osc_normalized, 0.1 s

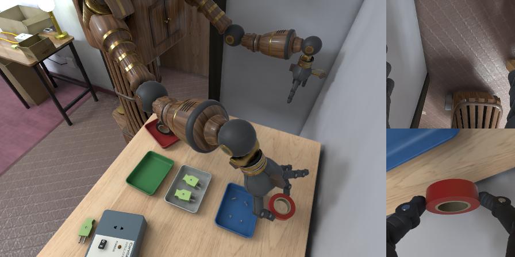R 816 -441 871, 54 8 -84, 14 97 18, 54, tips 0 -35 145, 23 103 129, 0 37 147, -23 103 129. L 699 237 698, 0 0 -100, 0 -100 0, 126, tips 0 76 145, 23 -74 147, 0 -74 147, -23 -74 147. Camera 788 -748 1433, -38 54 -75, 84 54 -3

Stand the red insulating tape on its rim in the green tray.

[-0.048, -0.009, 0.043, 0.089, 0.035, -0.066, 0.37, 0.000, 0.000, 0.000, 0.000, 0.000, 0.000, 0.000, 0.000, 0.000, 0.000, 0.000, 0.000, 0.000, 0.013, 0.000, 0.000, 0.000, 0.002, -1.00, 0.000, 0.000, 0.000, 0.000, 0.000, 0.000, 0.000, 0.000, 0.000, 0.000, 0.000, 0.000]
